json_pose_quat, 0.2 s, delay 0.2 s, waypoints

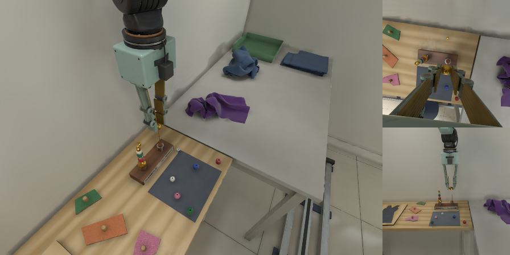R 847 -249 184, -1 1 -100, 0 -100 -1, 28. Camera 571 47 585, 31 -60 -73, -86 -50 5
{"arm": {"position": [0.847, -0.249, 0.184], "rotation": [0.007, -1.000, 0.001, 0.007], "gripper": 0.028}}

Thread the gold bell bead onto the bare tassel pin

{"arm": {"position": [0.850, -0.254, 0.180], "rotation": [0.000, -1.000, 0.000, 0.000], "gripper": 0.000}}
